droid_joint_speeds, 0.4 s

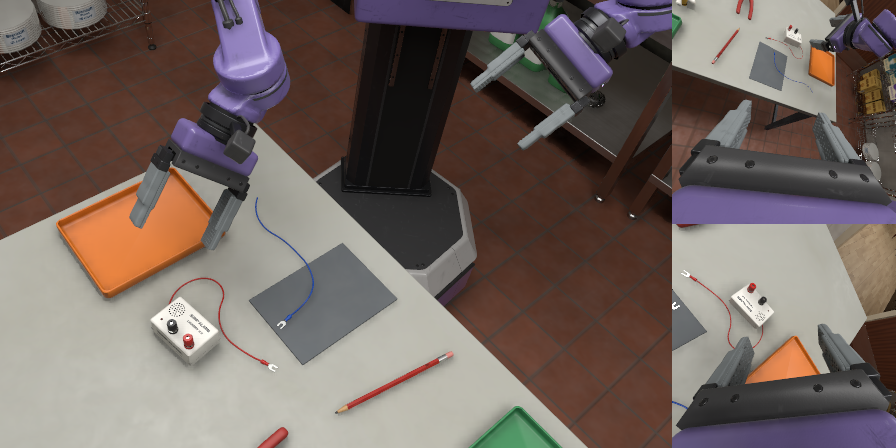R joints 145 33 14 100 65 50 26, 634 -386 125, 58 -42 -70, 16 -78 60, 87. L joints 159 16 28 110 39 -32 139, 509 13 225, 29 -71 -64, -72 -60 34, 84. Torso joints 648. Camera 1131 -243 758, -63 6 -78, 1 100 7

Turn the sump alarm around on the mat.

[-0.34, 0.49, 0.44, -0.54, 1.03, -0.09, -1.65, 0.15, 0.20, -0.40, 0.24, 0.27, 0.08, 0.76, 0.01, 0.15, 0.000]
